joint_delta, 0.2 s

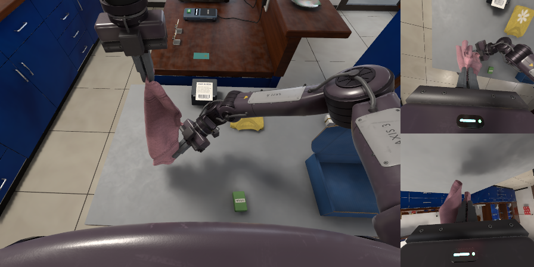R joints 81 15 -125 73 -14 49 48, 422 88 108, -46 71 -53, -84 -54 1, 2. L joints 148 23 -128 104 -67 49 -12, 456 116 425, -1 -1 -100, 9 -100 1, 3. Torso joints 828. Base. Head 0 57. Camera 127 0 705, 54 0 -84, 0 -100 0

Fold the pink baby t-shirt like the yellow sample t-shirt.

R532535492561481460508498 L495520505510489496544498
